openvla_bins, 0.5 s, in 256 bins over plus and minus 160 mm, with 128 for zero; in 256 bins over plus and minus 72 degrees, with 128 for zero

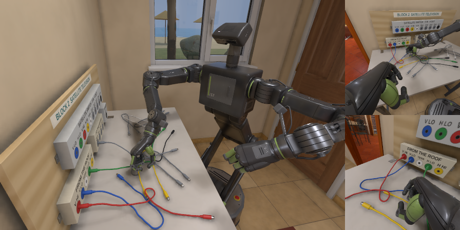R -109 223 701, 22 98 2, -87 20 -45, 9, tips 18 30 108, 18 64 108, 7 43 74, -10 40 65, -21 39 59. L 208 144 581, -16 47 87, 97 -8 22, 10, tips 17 -29 106, 17 -65 107, 6 -43 74, -10 -40 66, -21 -39 60. Base. Camera 574, 3 -89 -45

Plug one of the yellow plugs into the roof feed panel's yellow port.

141 129 118 128 129 128 25 128 128 127 128 128 128 128 128 128 128 128 128 128 128 128 138 125 124 131 119 125 26 128 128 128 128 128 128 128 128 128 128 128 128 128 128 128 128 128 128
